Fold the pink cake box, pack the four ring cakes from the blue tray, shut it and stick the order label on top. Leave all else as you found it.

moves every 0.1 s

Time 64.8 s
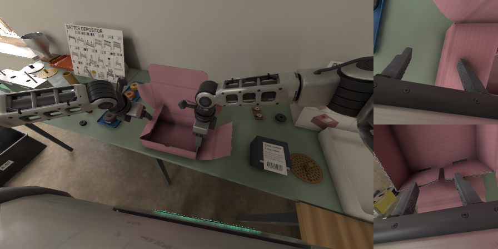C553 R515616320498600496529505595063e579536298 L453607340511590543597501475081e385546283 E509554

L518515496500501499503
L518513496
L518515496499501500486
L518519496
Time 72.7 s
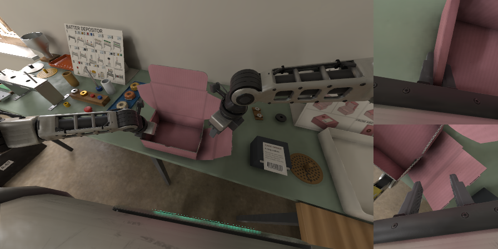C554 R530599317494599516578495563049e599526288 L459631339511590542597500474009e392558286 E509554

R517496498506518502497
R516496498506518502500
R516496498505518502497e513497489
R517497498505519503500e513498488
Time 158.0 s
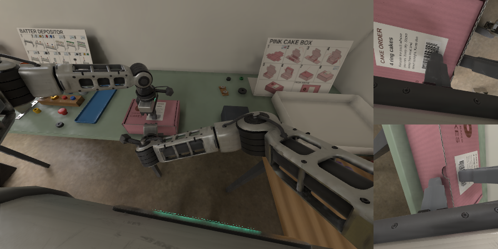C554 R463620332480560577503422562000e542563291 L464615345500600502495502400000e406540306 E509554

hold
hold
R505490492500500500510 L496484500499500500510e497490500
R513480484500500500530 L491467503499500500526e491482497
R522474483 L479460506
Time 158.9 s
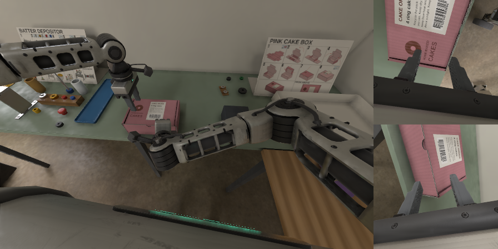C554 R478604325480560577503422562049e559556296 L446595347500600500495500400050e394531298 E509554

R507495498 L491494501
R501500500
hold
hold
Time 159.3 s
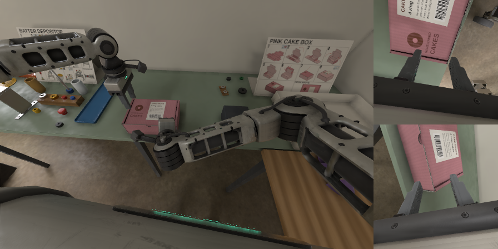C554 R480603324480560577503422562049e560555296 L444593347500600500495500400050e393530297 E509554

hold
R499500500
R499500499
hold
hold
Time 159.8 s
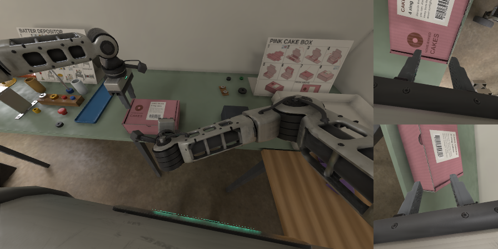C554 R480603324480560577503422562049e560555296 L444593347500600500495500400050e393530297 E509554

hold
hold
hold
hold
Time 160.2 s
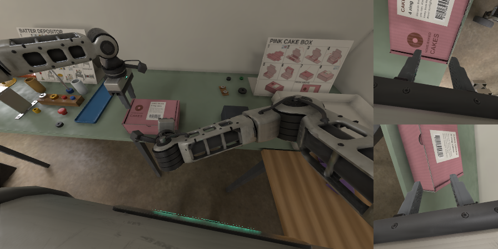C554 R480603324480560577503422562049e560555296 L444593347500600500495500400050e393530297 E509554

hold
hold
hold
hold
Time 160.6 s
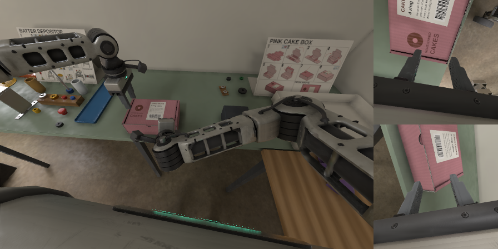C554 R480603324480560577503422562049e560556296 L444593347500600500495500400050e393530297 E509554

done
